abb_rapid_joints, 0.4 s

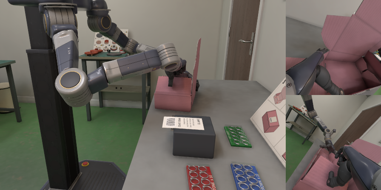R joints 52 54 -70 85 109 -69 -65, 489 -90 925, 7 48 -87, 13 86 49, 30, tips 16 16 107, 16 78 107, 6 44 74, -10 40 66, -22 39 60. L joints 59 59 -99 85 108 -30 20, 525 79 853, -14 -86 -49, -99 8 14, 96, tips 24 37 106, 21 -130 107, 4 -130 108, -13 -131 105, -31 -124 85. Torso joints 534. Base. Camera 509 -1001 1158, -15 94 -32, 99 16 -1
T_ROB_R: MoveAbsJ [52.5,53.7,-69.9,85.1,109.1,-69.5,-64.8], vmax, fine, tool0;
T_ROB_R: g_MoveTo 29.6;
T_ROB_R: Set_thumb [15.6,16.3,106.7];
T_ROB_R: Set_index [15.9,78.3,107.4];
T_ROB_R: Set_middle [6.2,43.5,74.4];
T_ROB_R: Set_ring [-9.6,40.0,65.7];
T_ROB_R: Set_little [-21.5,39.0,59.7];
T_ROB_L: MoveAbsJ [59.2,58.9,-99.2,85.2,108.1,-29.9,20.4], vmax, fine, tool0;
T_ROB_L: g_MoveTo 96.0;
T_ROB_L: Set_thumb [23.8,37.4,105.6];
T_ROB_L: Set_index [21.4,-129.9,107.3];
T_ROB_L: Set_middle [4.1,-130.2,108.3];
T_ROB_L: Set_ring [-12.7,-130.6,104.6];
T_ROB_L: Set_little [-30.8,-124.2,84.5];
Set_torso [533.8];
Set_base [0.0,0.0,0.0];

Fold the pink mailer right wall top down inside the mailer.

T_ROB_R: MoveAbsJ [45.6,54.8,-72.9,84.3,102.6,-63.7,-59.5], vmax, fine, tool0;
T_ROB_R: g_MoveTo 30.0;
T_ROB_R: Set_thumb [15.9,14.3,105.4];
T_ROB_R: Set_index [16.5,77.7,108.0];
T_ROB_R: Set_middle [6.2,43.5,74.5];
T_ROB_R: Set_little [-21.4,39.0,59.8];
T_ROB_L: MoveAbsJ [60.0,56.0,-99.6,84.9,107.2,-28.4,16.5], vmax, fine, tool0;
T_ROB_L: Set_thumb [1.9,28.2,110.9];
T_ROB_L: Set_index [21.2,-126.5,109.8];
T_ROB_L: Set_middle [4.6,-129.4,108.9];
T_ROB_L: Set_ring [-12.7,-131.4,104.5];
T_ROB_L: Set_little [-31.2,-125.9,82.8];
Set_torso [532.2];
